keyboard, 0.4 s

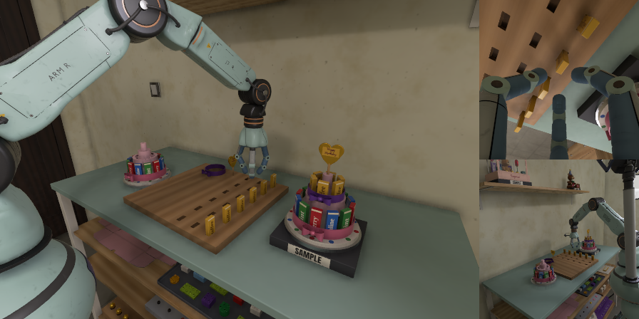R 39 303 718, -1 100 0, 83 1 -56, 34, tips 0 -25 147, 22 12 147, -21 12 146. Base. Camera 1286, 0 34 94, 100 0 0

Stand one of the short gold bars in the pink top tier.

> d9 f19 s3 e2 x1
